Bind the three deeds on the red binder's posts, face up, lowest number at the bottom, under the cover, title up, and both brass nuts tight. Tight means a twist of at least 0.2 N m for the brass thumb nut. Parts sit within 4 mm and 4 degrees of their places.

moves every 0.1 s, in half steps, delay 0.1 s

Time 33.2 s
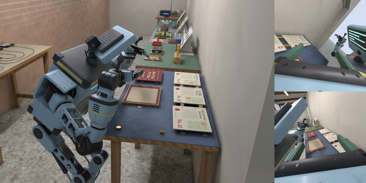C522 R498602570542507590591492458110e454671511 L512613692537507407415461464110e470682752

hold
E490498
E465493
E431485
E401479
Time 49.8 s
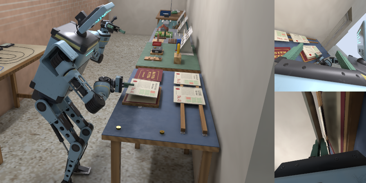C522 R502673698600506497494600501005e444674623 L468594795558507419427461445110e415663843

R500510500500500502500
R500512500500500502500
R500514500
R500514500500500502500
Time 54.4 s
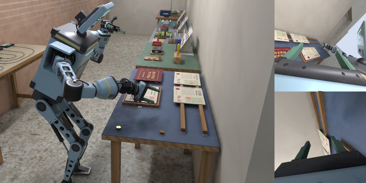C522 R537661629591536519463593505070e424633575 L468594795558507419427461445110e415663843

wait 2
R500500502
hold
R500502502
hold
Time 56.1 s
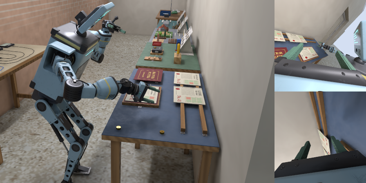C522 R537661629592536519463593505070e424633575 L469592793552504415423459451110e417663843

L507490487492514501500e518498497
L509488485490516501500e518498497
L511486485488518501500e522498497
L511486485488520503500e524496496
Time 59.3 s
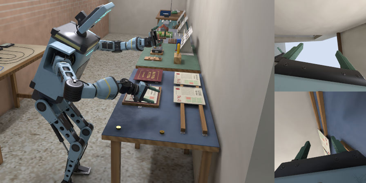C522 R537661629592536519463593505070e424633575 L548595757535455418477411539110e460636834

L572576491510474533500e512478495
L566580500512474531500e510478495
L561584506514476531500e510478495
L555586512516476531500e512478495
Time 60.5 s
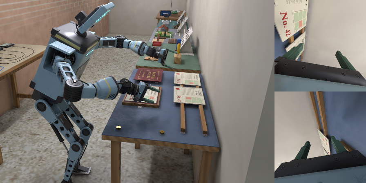C522 R537661629591536519463593505070e424633575 L580647767584518448524403506110e466624831

L505554542515480517500
L503548542515484517500
L503542540515484515500
L500534536513486511500
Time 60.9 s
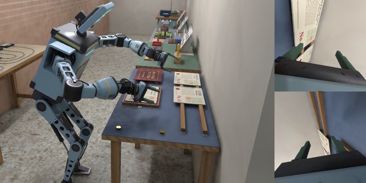C522 R537661629591536519463593505070e424633575 L581659776587535464537407498110e467620831

L498530532511488509500
L498524528509490509500
L497520522507492508500
L497514518504492506500
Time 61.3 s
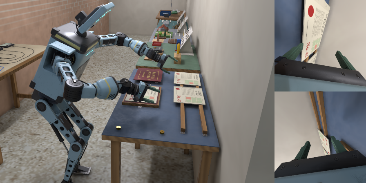C522 R537661629592536519463593505070e424633575 L581666783586544475544410494110e468618830

L497510512504494504500
L498504506
hold
hold
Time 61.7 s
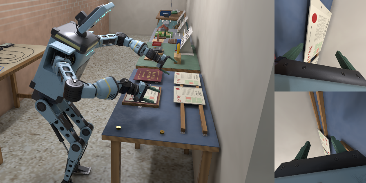C522 R537661629592536519463593505070e424633575 L581668786586547480547412493110e468617830

L502506500500500500460
L504512498500500498500
L508522495500502496500
L510528495500502494500
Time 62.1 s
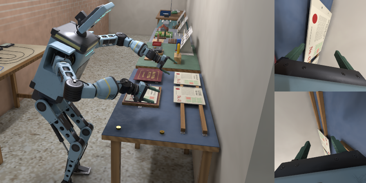C522 R537661629592536519463593505070e424633575 L581669786586546480546411493095e468619830

L512532495500500494500
L512534495500500494500
L514532495502502494500
L518530495501502492500
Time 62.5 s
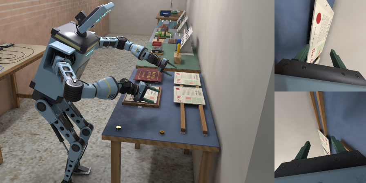C522 R537661629591536519463593505070e424633575 L584676785588543479542410493070e469626828

L524522492499500490500
L530516492497500486500
L536506492497500484500
L536504492499500484500
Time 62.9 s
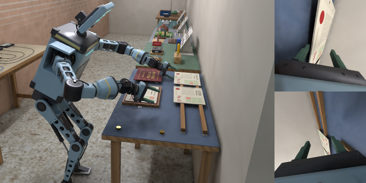C522 R537661629592536519463593505070e424633575 L589681783591536478535407493070e471636823

L530500494499500488500
L518502497499500492500
L508498499
hold
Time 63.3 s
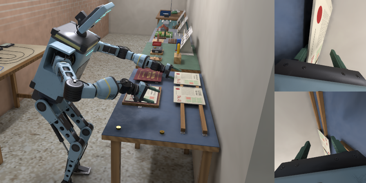C522 R537661629591536519463593505070e424633575 L595681782593528478527404494070e472644816

hold
hold
L500498500500498500460
L500494500500498498460
L498490500500500498460
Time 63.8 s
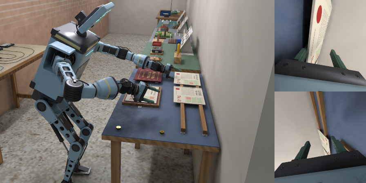C522 R537661629592536519463593505070e424633575 L595681782594527478527404494070e472645816

L498486500500500498460
L498484500500500498460
L496486500500500498470
L498486500
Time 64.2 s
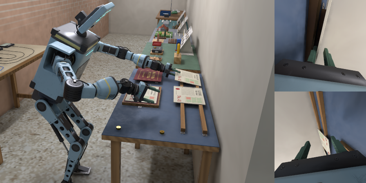C522 R537661629592536519463593505070e424633575 L595679782594526478525403495016e472645817

L498488498498500498500
L496482496497500492500
L492474497497500486500
L477470485497498484500
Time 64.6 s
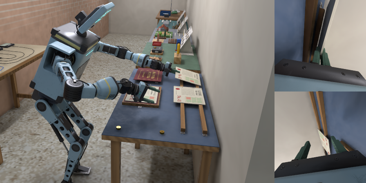C522 R537661629591536519463593505070e424633575 L594676781595523478523403496005e471645818

L460468469497498484500
L442470446497500486500
L429474431499500490500
L423480421499500492500e473520516
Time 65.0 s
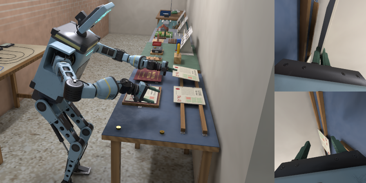C522 R537661629591536519463593505070e424633575 L586670775597513479513401498005e464653822

L421482421499500492500
L421484421500500494500
L420484419498500494500
L420486419
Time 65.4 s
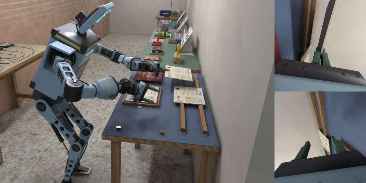C522 R537661629591536519463593505070e424633575 L568666759598509481509400499005e459657824

L420488419
L422490419e502522476
L420494417e506526468
L420498417e503534460
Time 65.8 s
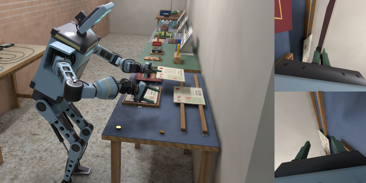C522 R537661629592536519463593505070e424633575 L551663743598507481508400500005e458663820

L420502417e501540452
L420506417e500542446
L420514419e496544440
L423520421e492544436
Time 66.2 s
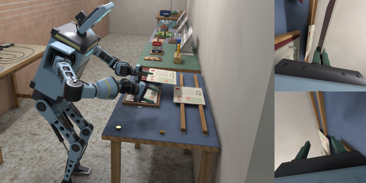C522 R537661629592536519463593505070e424633575 L533663726598507481507400500005e459671810

L423524421
L425528425
L429530431
L438530438
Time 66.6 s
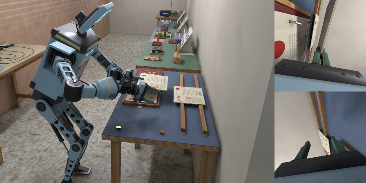C522 R537661629591536519463593505070e424633575 L516668709598507481507400500005e455681795

L444528446e483524451
L457522457500502498500
L470514470
L485506485
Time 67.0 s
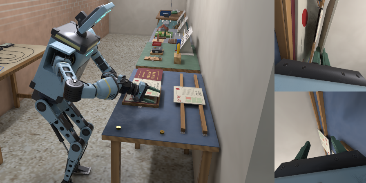C522 R537661629591536519463593505070e424633575 L503673698598507480507400500005e451686785

L496502494
hold
hold
hold
